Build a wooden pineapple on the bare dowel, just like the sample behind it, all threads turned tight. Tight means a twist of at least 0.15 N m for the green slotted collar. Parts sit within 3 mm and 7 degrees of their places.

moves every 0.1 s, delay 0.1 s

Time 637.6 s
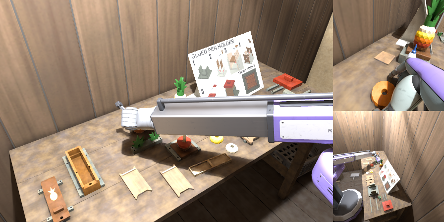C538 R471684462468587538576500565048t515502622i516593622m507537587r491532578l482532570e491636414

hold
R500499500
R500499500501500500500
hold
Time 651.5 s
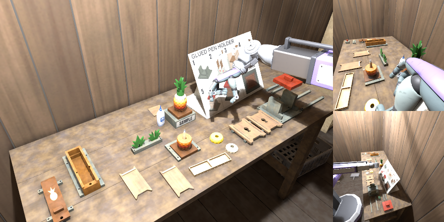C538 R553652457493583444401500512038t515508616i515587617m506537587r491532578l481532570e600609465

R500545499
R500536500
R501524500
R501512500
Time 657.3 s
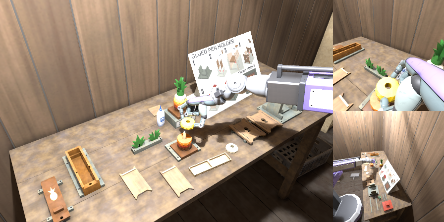C538 R518658432464583457425501566022t516518608i516579606m507533570r492529564l483531556e581613426

R495511493
R499514497
R501515499
R501516500
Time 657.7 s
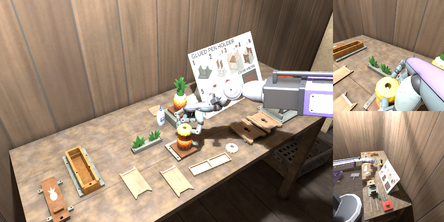C538 R516663430464583457425501566022t516518608i516579606m507533570r492529564l483531556e578616423

R501517500
R501517500
R501514500
R501508500
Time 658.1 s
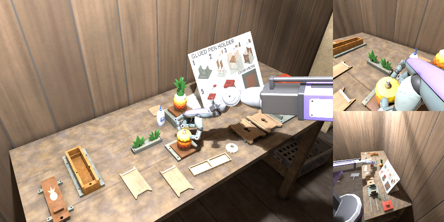C538 R516670429464583457424501566022t516518608i516579606m507533570r492529564l483531556e578622423

R501503500
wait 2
Rt501508497i501492498r500500499
Rt499500500i500499500r500500501l500500501
Rt500499500i500501501r499500500l500500499
Ri499501502r500500499l501500500
Rt499499501i499501503r500500499l501500500
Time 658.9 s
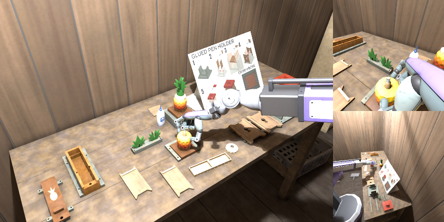C538 R516672430464583457425501566024t516517608i516580606m507533570r492529565l483531556e578624423

R501499500t499498501i499501503l500500501
Rt498493505i500504508m500500501r500500501
Rt498487511i500509512m500501508r500500503l500499505
Rt499489512i501504512m500502509r500502509l500500506
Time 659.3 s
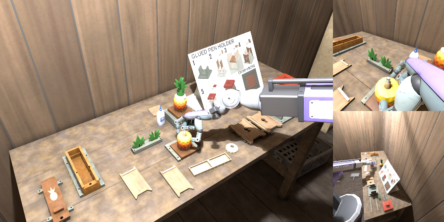C538 R516672430464583457424501566031t515513611i515584613m507533570r492529565l483531556e578624423

Rt501493509i501502507m500502509l500501510
Rt501499504i500501502m500503508r500501506l500501506
Rm500502507r499501505l499502507
Rm500501506l500500502
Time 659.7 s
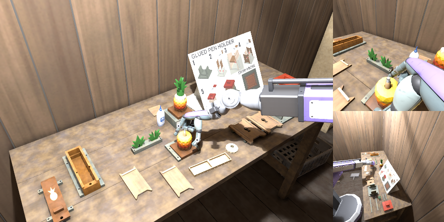C538 R516672430464583457424501566043t515504622i516589622m507535582r492530574l483531565e578624423

Ri500501500r500501503l500501502
Ri500501500m500500502l500501502
Rl500501504
hold
R501497501t500500499i500499499
R504489504t500504493i500495493
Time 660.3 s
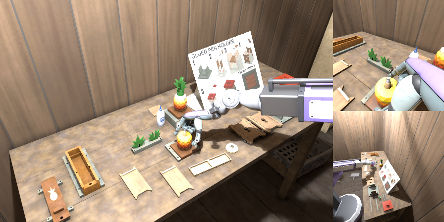C538 R516672430464583457425501566044t515504622i515591622m507536586r492531578l482532570e578624423

R509479509500499500500t500505492
R518474513500497500500i500496492
R526477515500494500500t500503495i500498495
R535489513499489500500t500507498i500493500m500500499r500500498l500500499
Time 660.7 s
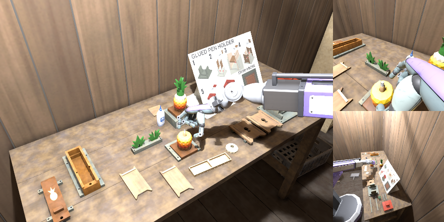C538 R519665433465583457423501564036t515509615i515585615m507536587r492531578l482532570e581619426

R542502511500485500500t498501499i500499499m500501500r499500500l500500501
R546511509500482501500t500500499l500500501
R547514509500482501500m500500501
R548515509500481500500
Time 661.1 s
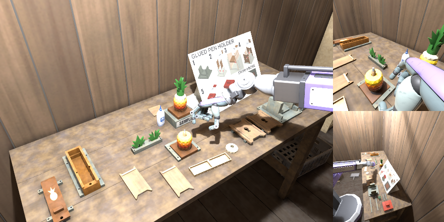C538 R535664437473583451413501550032t514512613i515582613m507537586r491531578l482532570e593618435

R547515509500481500500r500500499
R547515508500481499500
R544514508500482499500
R535510506500486499500
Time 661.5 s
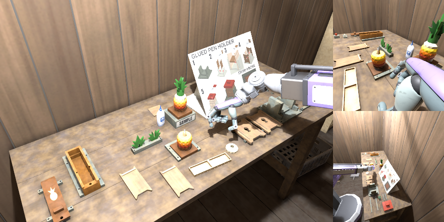C538 R554670440485583446404500527033t515511612i515584613m507536587r491531579l481532571e605623445

R525507505499490500500
R514504502
hold
hold
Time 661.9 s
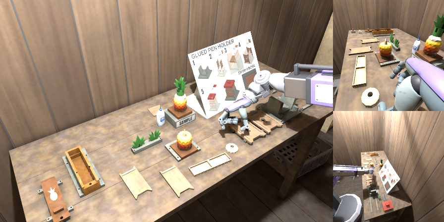C538 R564674442493583444401499513033t515511612i515584613m507536587r491531579l481532571e611626450

hold
R500506491501501499500
R499512482501503500500
R499517476500504500500
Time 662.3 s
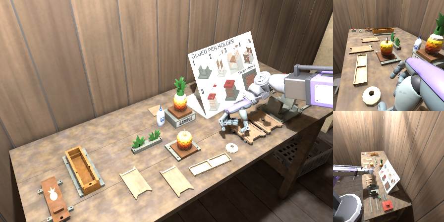C538 R564675440493583445401500513033t515511612i515584613m507536587r491531579l481532571e611626449

R499517477500504500500
R500517482500503500500
R500516488
R500515493
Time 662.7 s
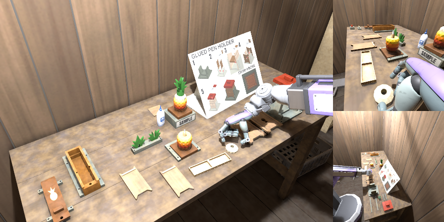C538 R563683431490583445402500518033t515511612i515584613m507536587r491531579l481532571e612632440

R500514496
R500509498
R501503499
hold
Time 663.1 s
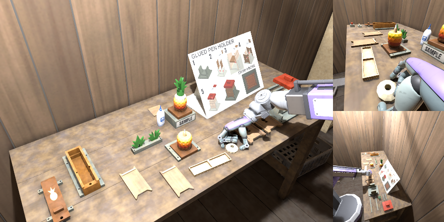C538 R563687430490583445402500518033t515511612i515584613m507536587r491531579l481532571e611637439

hold
hold
R500500500t500503496i500497495
R500501499t501507494i501494492
R501502499t501510493i501491493
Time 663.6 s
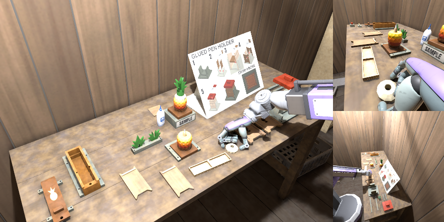C538 R563688430490583445402500518031t515513610i515582610m507536587r491531579l481532571e611637439

R501502499t502510496i502490497
R501502499t501510497i501490499
R500502499t500502500i500498499l501500500
Rt500507498i501494497m500499497r500499496l501500498
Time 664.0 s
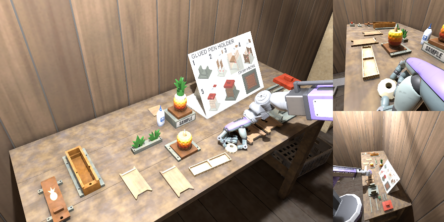C538 R563688429490583445402500518020t517520605i517575606m507536587r491531579l481532571e611637439

Rt501511497i502489495m500498496l502499496
R501501499t501513497i502488496m500498496r501499496
Rt500513496i501488496m500498496r501499496l502500496
Rm500498496r500499496l502499496
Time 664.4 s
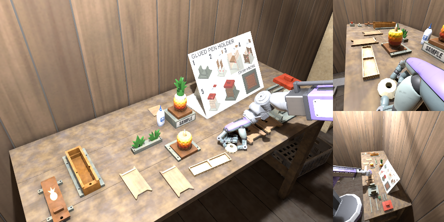C538 R563688429490583445402500518019t517521606i517574604m507534583r492530575l483531567e611638438

Rm500498496r500499496
Rm500499496r500499496l501499496
R501495500m500499496r500499496l501499496
R501484500m500499496r500499496
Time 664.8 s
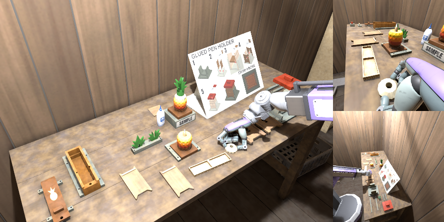C538 R563688429490583445402500518018t517521606i517575604m507532578r492529571l484530562e611637438

R497474500500502500500m500499496r500499496l500500498
R490469502500505500500m500500496r500499496
R480470504500508500500t500509497i501491498r500500496l500501499
R470473506500512500500t500506497i501495499m500500497l500501499
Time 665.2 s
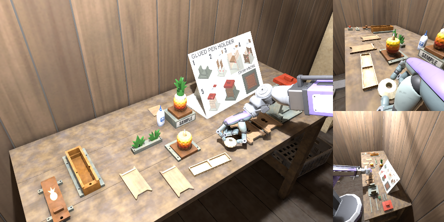C538 R560679430488583446402501522017t517521606i517575605m507532573r492528567l483530559e611630437

R463476508500515500500t500507497i501493498m500500497r500500497l500501499
R459476508500516501500t500508497i501492498m500501498r500500497
R458476509500516501500t500509497i501490497m500501498
R458476509500517501500t501510496i502489496
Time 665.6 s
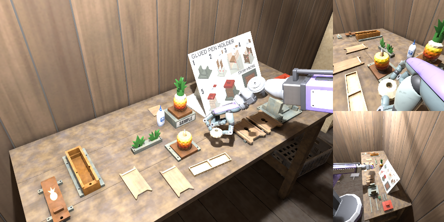C538 R545669433479583449409501540017t517521605i517575605m507532570r492528565l483531557e602622435

R459477509500517501500t500511496i502487496
R460477507500516501500t500512496i502487495r499501498
R465480506500514501500
R475485505500510501500
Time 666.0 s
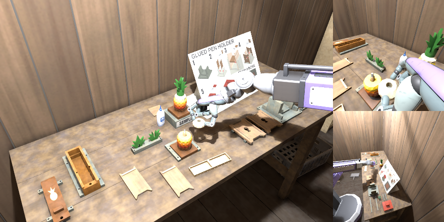C538 R528660437468583455419501559017t516522606i517575605m507533570r492529564l483531557e590615432

R485491503500507501500
Rt501510496i502488496r500500499
R499498500t500506498i501492498l501500500
Rt500505498i501494498
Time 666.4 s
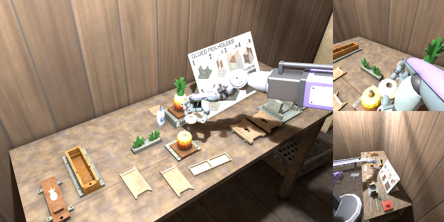C538 R522657438464583457424501565017t517522606i517575605m507533570r492529564l483531557e584612430

hold
R500499499
R495501491501499501500
R489503483502499502500
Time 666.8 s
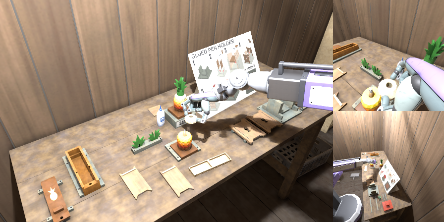C538 R522657438464583457424501566018t516521605i517575605m507533570r492529564l483531556e584612430

R486505478502499503500
R487506479502499503500
R492509486
R496512492
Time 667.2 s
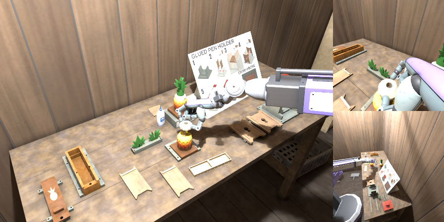C538 R516660430462583459423496564018t516521605i517575605m507533570r492529564l483531556e581615424

R499513498
R501514499
R501515500
R501513500
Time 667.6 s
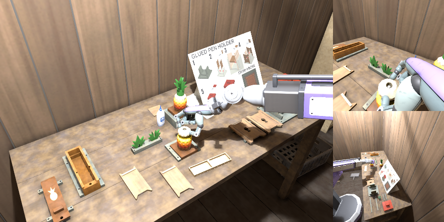C538 R515665429462583459423496564018t516521605i517575605m507533570r492529564l483531556e579619422

R501508500
hold
Rt500506498i501493499
Rt500507498i501492498
Rt500509497i501491497
Rt500508499i501492500l500500501
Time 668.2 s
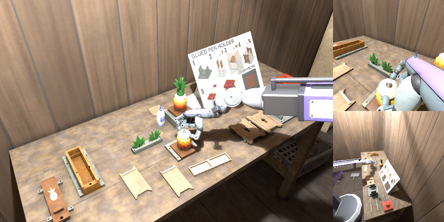C538 R515668429461583459423496564018t517521605i517575605m507533570r492529564l483531556e579623422

R501500500t501503504i499501508m500500503r499500500
Rt501492513i498517514m500501508r500500503l500500502
Rt499478516i498527512m500502509r500501509l501499505
Rt498474512i500523505m500502512r500501508l501500509
Rt497478505i500511501m500503511l500500509
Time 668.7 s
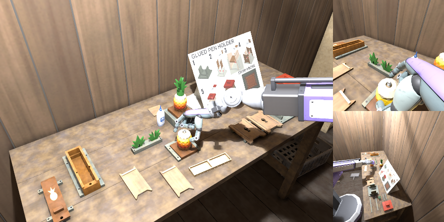C538 R515669429462583459423496564041t517509620i515595620m507534577r492529569l483530559e579623422

Rt499487500i500504499m500502507r499502507l499502509
Rt500493500m500502504r499502504
Rr500501503
R503493503t500504500i500497501r500500501l500501502
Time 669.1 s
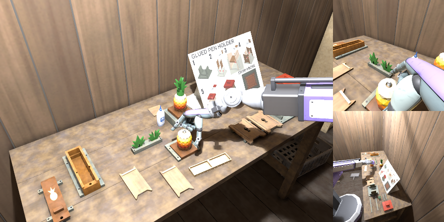C538 R515668429462583459423496564063t515491622i515603619m507536587r491531577l482532569e579623422

R507482507t499509500i500493502
R513472513t499511500i500490503
R519469518501500499500t500510500i500490503
R526473523502501498500t500510500i500491502
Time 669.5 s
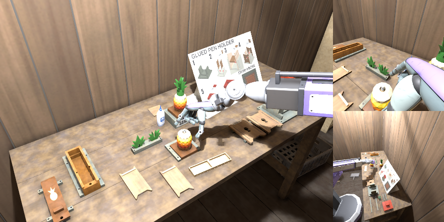C538 R518663432461583459424496564053t515498622i515597621m507536587r491531578l482532570e582618424

R532479529503503497500t500510500i500491502
R538485534503503497500t500509500i500490501
R542487538503504496500t500507500i500489501
R544488540504504495500t500506499i500495500
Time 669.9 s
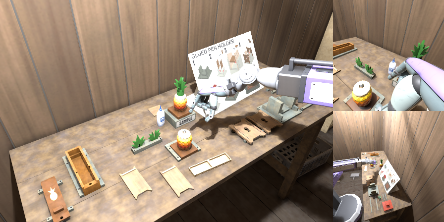C538 R532653445464586464425496567034t515511622i515583623m507536587r491531578l482532570e591609431

R544488540505504495500t500505500i500496500
R544488539505504495500t500504500i500499500
R544488540504504495500t500499500i500497500m500500499
R545488540504504495500t501514497i501481498m500499497r500499497l501500498
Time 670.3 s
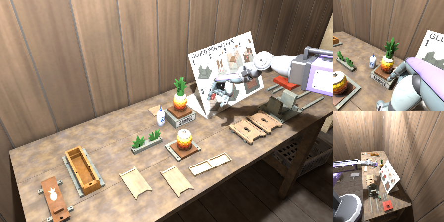C538 R547650459467589470429497570026t515517622i515578623m507537587r491531578l482532570e604604439

R545490540504504494500t500499500i500499500m499500500r500500499l500500501
R546491539505504494500t500501500i500499500
R547494538505504494500t499495501i499510500r500501501
R548497536504504495500t500498500
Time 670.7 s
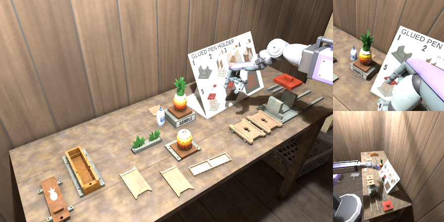C538 R568645476472593478433498574020t515519622i516573623m506536587r491531578l482532570e616598448

R548500534504504495500
R548503532504504494500
R547506529504504494500
R546508527504504495500
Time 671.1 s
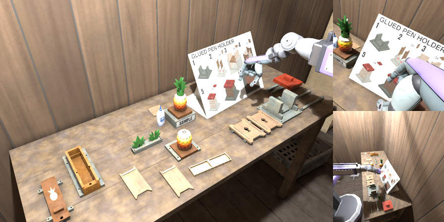C538 R587646490478596483437499578024t515518622i515577623m506537587r491532578l481532571e629597455

R547511525504504495500
R547513524504503494500
R548515523503503494500
R548516522503504494500
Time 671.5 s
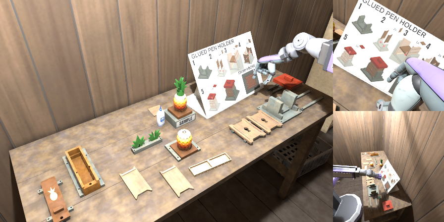C538 R606651500484598489441499581024t515518622i515577623m506537587r491532578l481532571e641599461

R547516521503504495500
R547516521503504495500
R547516521503504494500
R547515521504504494500
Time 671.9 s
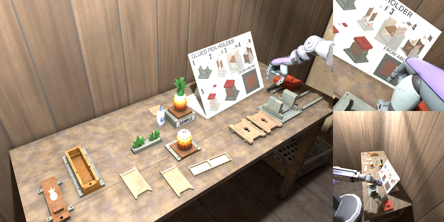C538 R625657508490599493445500584024t515518622i515577623m506537587r491532578l481532571e652604465

R547515521504503494500
R547516521503503495500
R544515520503504495500
R537513517503503495500
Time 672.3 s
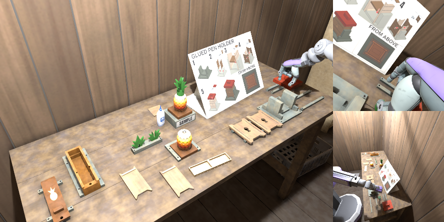C538 R643664517496600497449500586024t515518622i515577623m506537587r491532578l481532571e664608470

R526509511502502496500
R516505507
hold
hold
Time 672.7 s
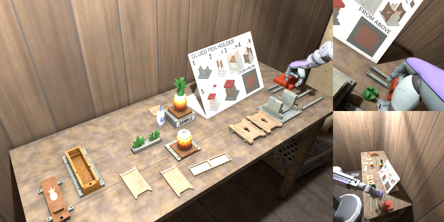C538 R653667521500600500451500587024t515518622i515577623m506537587r491532578l481532571e671612474

hold
hold
hold
R498508499
R495517499
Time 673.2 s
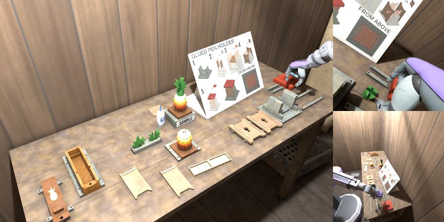C538 R653667521500600500451500587024t515518622i515577623m506537587r491532578l481532571e671612474

R493522498
R493522498
R495519499
R497516499
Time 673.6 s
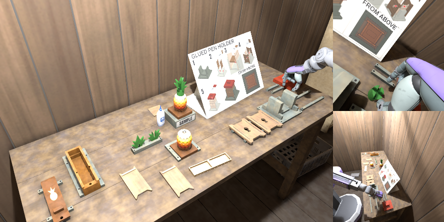C538 R651675520500600500451501587024t515518622i515577623m506537587r491532578l481532571e669618474

R499514499
R501512499
R501507500
R501503500
